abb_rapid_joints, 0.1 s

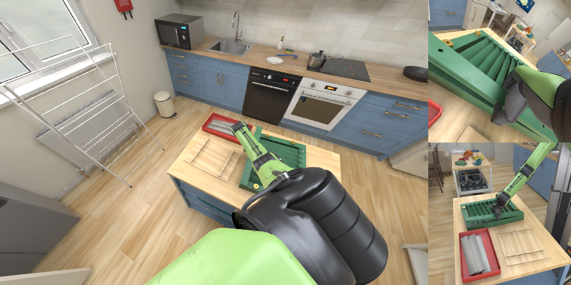R joints 21 31 54 -103 127, 379 -515 65, -1 0 -100, -83 -55 1, 22, tips 17 21 106, 17 72 108, 6 45 63, -10 42 56. Torso joints 903. Base. Head -35 52. Camera 112 -43 802, 51 -35 -79, -57 -82 0
MoveAbsJ [21.4,31.1,53.5,-103.3,127.4], vmax, fine, tool0;
g_MoveTo 22.0;
Set_thumb [16.6,21.4,106.3];
Set_index [16.7,71.8,107.9];
Set_middle [6.3,45.0,62.5];
Set_ring [-9.7,42.3,56.2];
Set_torso [903.4];
Set_base [0.0,0.0,0.0];
Set_head [-34.9,51.9];

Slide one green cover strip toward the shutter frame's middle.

MoveAbsJ [21.4,31.4,54.5,-104.3,127.3], vmax, fine, tool0;
g_MoveTo 6.8;
Set_thumb [17.0,26.9,105.0];
Set_index [17.8,64.9,105.5];
Set_middle [6.3,45.0,62.4];
Set_head [-34.8,51.9];
